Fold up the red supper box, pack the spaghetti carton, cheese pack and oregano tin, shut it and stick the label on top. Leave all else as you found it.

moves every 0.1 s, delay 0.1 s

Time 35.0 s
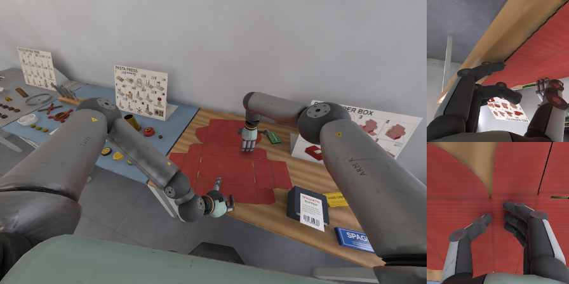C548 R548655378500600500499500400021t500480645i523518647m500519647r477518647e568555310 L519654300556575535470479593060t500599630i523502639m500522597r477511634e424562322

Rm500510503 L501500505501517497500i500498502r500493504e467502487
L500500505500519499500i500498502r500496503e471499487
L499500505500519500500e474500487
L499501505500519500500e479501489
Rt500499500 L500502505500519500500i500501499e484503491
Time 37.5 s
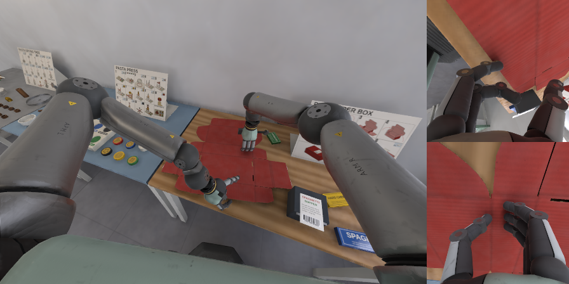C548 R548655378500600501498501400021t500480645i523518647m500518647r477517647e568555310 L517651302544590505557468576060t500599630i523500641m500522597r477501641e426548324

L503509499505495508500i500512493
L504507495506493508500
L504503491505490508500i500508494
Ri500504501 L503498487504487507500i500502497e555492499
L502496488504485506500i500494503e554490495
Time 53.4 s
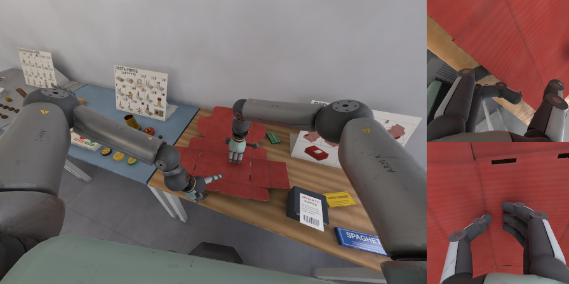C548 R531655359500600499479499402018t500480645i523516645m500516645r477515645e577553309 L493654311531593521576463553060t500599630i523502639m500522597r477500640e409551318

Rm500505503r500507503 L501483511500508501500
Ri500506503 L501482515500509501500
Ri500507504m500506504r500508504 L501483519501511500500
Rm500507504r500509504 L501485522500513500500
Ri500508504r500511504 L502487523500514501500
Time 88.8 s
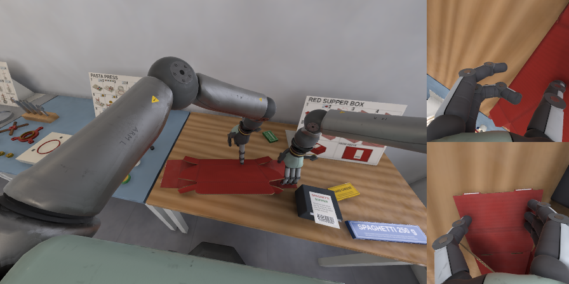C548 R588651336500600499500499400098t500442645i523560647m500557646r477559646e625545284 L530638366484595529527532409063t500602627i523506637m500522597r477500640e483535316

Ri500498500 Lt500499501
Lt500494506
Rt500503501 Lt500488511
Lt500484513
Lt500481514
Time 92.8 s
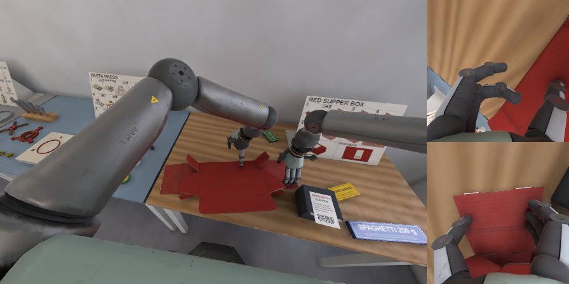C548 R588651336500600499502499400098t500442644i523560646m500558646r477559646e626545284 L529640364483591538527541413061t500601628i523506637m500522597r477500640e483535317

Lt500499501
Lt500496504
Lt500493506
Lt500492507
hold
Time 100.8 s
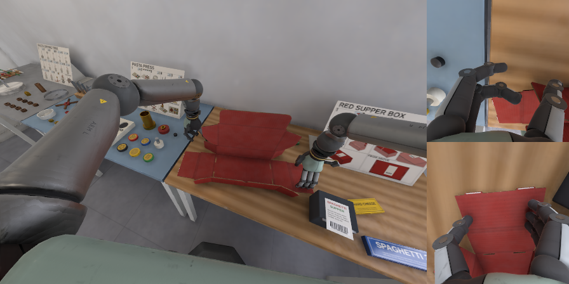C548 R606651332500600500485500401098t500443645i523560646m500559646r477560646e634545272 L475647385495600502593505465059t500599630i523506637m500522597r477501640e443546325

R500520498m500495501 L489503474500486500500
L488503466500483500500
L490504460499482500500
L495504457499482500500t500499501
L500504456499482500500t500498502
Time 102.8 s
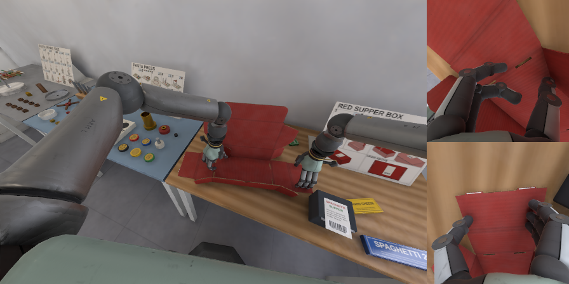C548 R606652333500600500485500401098t500444644i523561646m500560646r477560646e633546274 L502651343492599494580511559050t500589638i523506637m500522597r477501640e447545326

L471501489500512500500t500513489
L464500490500513500500t500517485
L462499493500512499500t500515486
L465495491500508499500t500504497
L469492488500503499500t500497503
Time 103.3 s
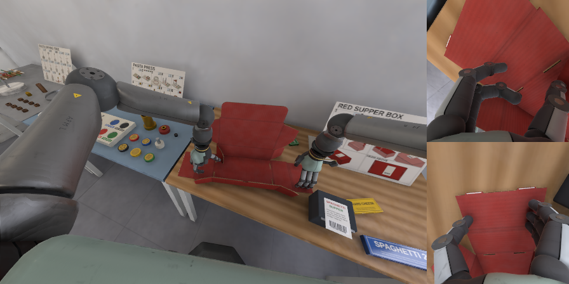C548 R606652333500600500485500401098t500444644i523561646m500560646r477560646e634546274 L486650338492600496590509542064t500604626i523506637m500522597r477501640e431542325

L478492489500500499500t500493506
L486493491500499499500t500494505
L494496495t500497503
hold
hold
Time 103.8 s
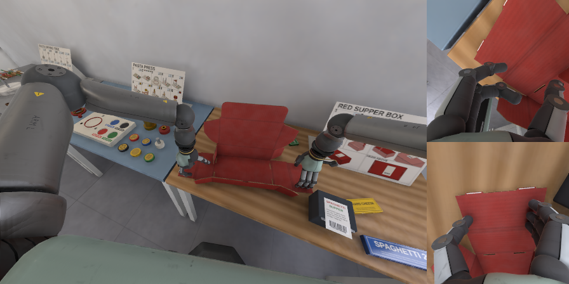C548 R606652333500600500485500401098t500444644i523561646m500560646r477560646e634546275 L475647333494600497591506541060t500599630i523506637m500522597r477501640e418540321

L501501501t500499501
L500500500
L496496496500501501500
L491491490500503501500
L483483481499507501500e482485489
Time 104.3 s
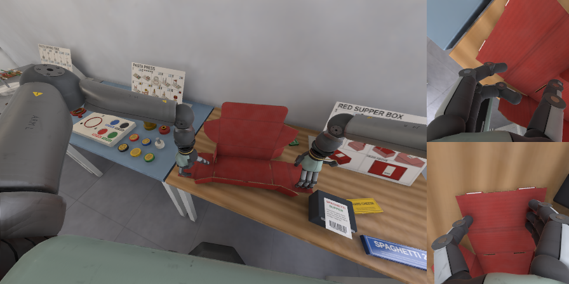C548 R606652333500600500485500401098t500444644i523561646m500560646r477560646e634546274 L474646332493600497591507540059t500598631i523506637m500522597r477501640e417539320

L477477473499510502500
L476476467499509502500
L479481464499505502500
L490492460499499501500t500501499
L502504461499493500500e501501501
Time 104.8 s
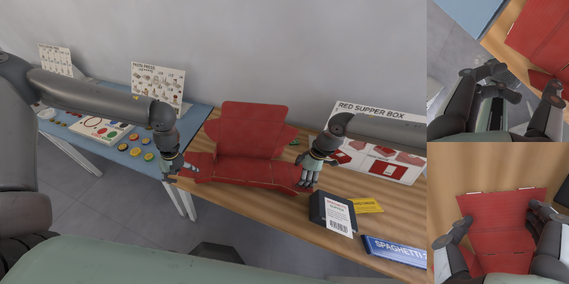C548 R606651333500600500485500401098t500444644i523561646m500560646r477560646e634545274 L462634317491600498596509527059t500598631i523506637m500522597r477501640e404531313

L507520474500493499500
L508532491501496498500
L506532503500498497500
L505525511500499498500
L504514519500502499500
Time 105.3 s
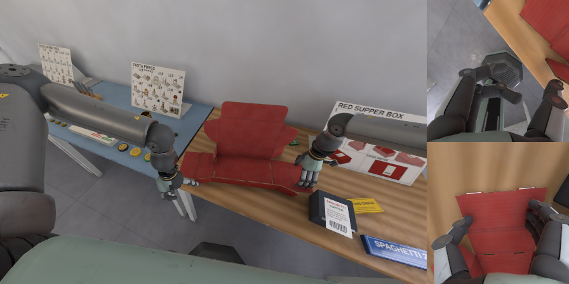C548 R606652333500600500485500401098t500444644i523561646m500560646r477560646e634546274 L464645306494600498593506536059t500599630i523506637m500522597r477501640e405538315

Rt500502502 L502505527500506500500
L502499535500510500500
L504496540500513500500t500498502e506492502
L510495540500514500500t500496503
L515496536500513501500t500495504
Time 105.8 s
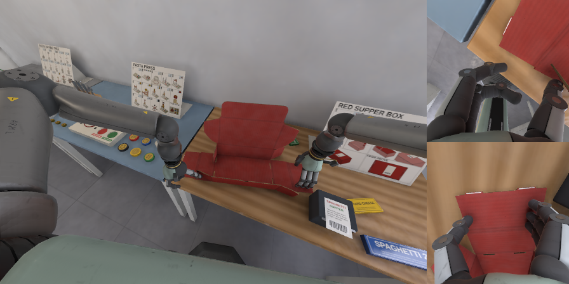C548 R606652333500600500485500401098t500444644i523561646m500560646r477560646e634546274 L465648322495600498597506522059t500598631i523506637m500522597r477501640e407539316

Rt500503501 L521497531500512501500t500496503
L525499525500511502500
L528500520501511502500t500501500
L530501514501510502500t500504497
L530502506500509502500t500506495
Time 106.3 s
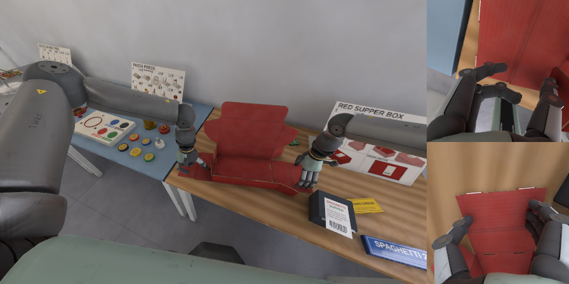C548 R606652333500600500485500401098t500444644i523561646m500560646r477560646e634546274 L475647337492600500600508499053t500593635i523506637m500522597r477501640e421538322

L529502499500509502500t500510492
L526502492501507501500t500512489
L522502487501505500500t500511489
L517503483500503500500e515498501
L513504483500502500500t500503497e512500501
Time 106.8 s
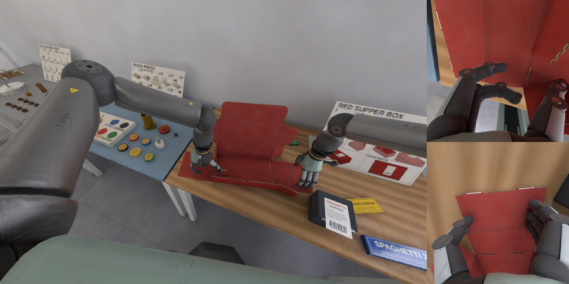C548 R606652333500600500485500401098t500444644i523561646m500560646r477560646e634546274 L489648335490599502598510484064t500604626i523506637m500522597r477501640e435539325

L508503489500502500500t500496504
Lt500487512
L496499507499499500500t500484513
L489497517499497500500t500484513
L482496521500495500500t500485511
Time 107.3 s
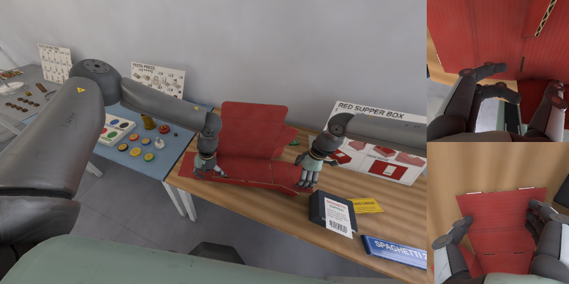C548 R606652333500600500485500401098t500444644i523561646m500560646r477560646e634545274 L492649331490599502598510483058t500597631i523506637m500522597r477501640e438538325

L477497520500494500500t500491506
L477498517500494500500t500503498
L481499512500494500500t500510493
L490499506t500511491
L498500502500499500500t500508494
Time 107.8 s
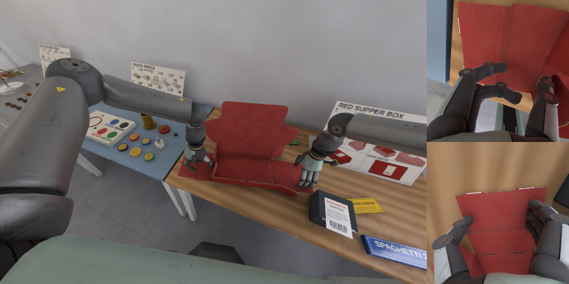C548 R606652333500600500485500401098t500444644i523561646m500560646r477560646e634545274 L481647340491600500599510493050t500589638i523506637m500522597r477501640e428537323

Lt500505496
hold
hold
Lt500501499
L501500499500499500500
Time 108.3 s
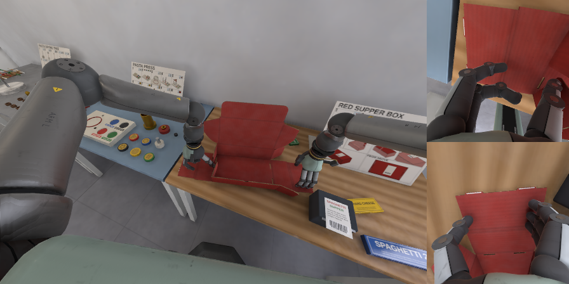C548 R606652333500600500485500401098t500444644i523561646m500560646r477560646e634546274 L480647341491600500599509494058t500597632i523506637m500522597r477501640e427538323

L498500494500497500500t500501499
L493501487500494499500t500501499
L488502476500490497500
L485501466500486496500
L488499458500486496500e472501490
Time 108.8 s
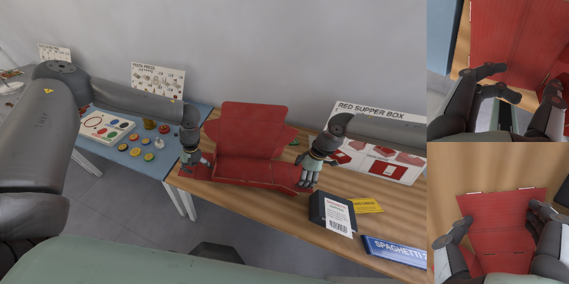C548 R606652333500600500485500401098t500444644i523561646m500560646r477560646e634545274 L477647334493600500600507503059t500598631i523506637m500522597r477501640e421538322

L494498453500488497500
L502496455500491497500
L511496463500493497500
L521498479
L525499494499499500500
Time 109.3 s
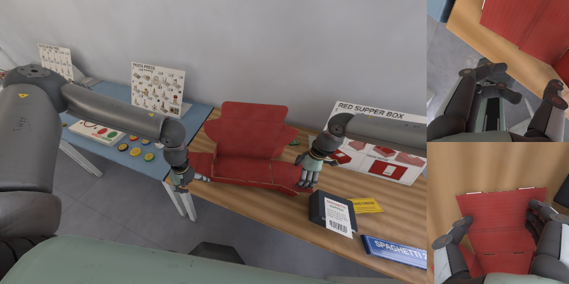C548 R606652333500600500485500401098t500444644i523561646m500560646r477560646e634546275 L475646311500600501597500524059t500599630i523506637m500522597r477501640e412539319

L520497507
L511495514
R500517497 L505496515
R500513496t500502501 L502497511t500499501
R500503496 L499498503t500497503
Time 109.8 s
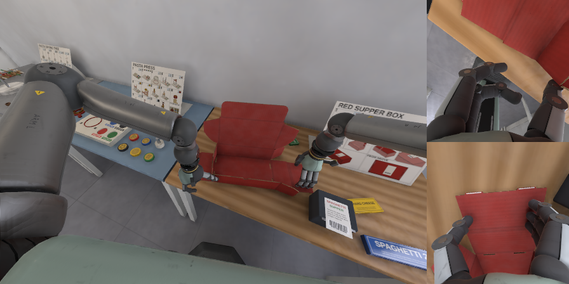C548 R606652333500600500485500401098t500444644i523561646m500560646r477560646e634545274 L483644314500600500597500525059t500598631i523506637m500522597r477501640e419539321

R501493496 L492500497t500495504e493496497
R500487496 L481500496t500495504
R498485497t500497501i500499500m500502500r500501500 L473499497t500499500
R498490498t500496500 L476500497t500503497
L486501499t500505496
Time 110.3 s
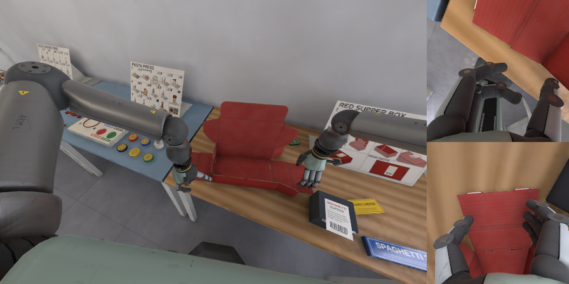C548 R606648330499600498486498401093t500444645i523557647m500555647r477555647e634543271 L475644313500600500597500525054t500594634i523506637m500522597r477501640e411537317

hold
hold
hold
hold
R498498498 L497499498
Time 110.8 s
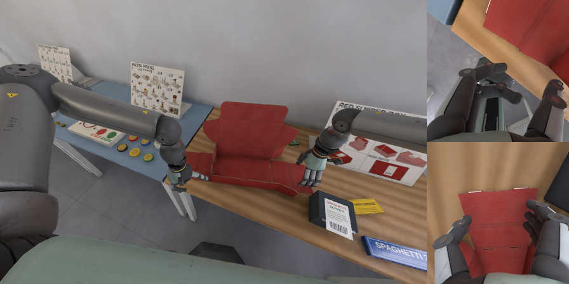C548 R606647330499600498487498401098t500441645i523557647m500557647r477556647e634543271 L472644313500600500597500525059t500599630i523506637m500522597r477501640e407538315

R497497497 L495499498
L496499498501499500500
hold
L500500499500500500500
hold
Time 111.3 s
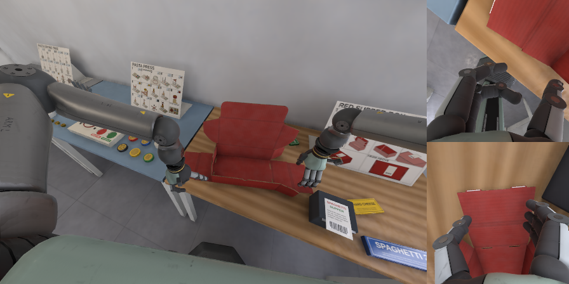C548 R605647330500600498486498401098t500441645i523557647m500557647r477556647e634543271 L471643312500600500597500526059t500599630i523506637m500522597r477501640e407538315

R498500500t500503500i500499500m500499500r500499500 L499501500
R492498500501500500500t500507500i500496500m500496500r500496500 L498501505500502499500
R483495502502500499500t500510500i500492500m500492500r500492500 L496502513500506498500
R469491505503500499500t500510500i500490500m500490500r500490500 L493504524499510496500
R457489506504500499500t500508500i500489500m500489500r500489500 L491506534498514494500
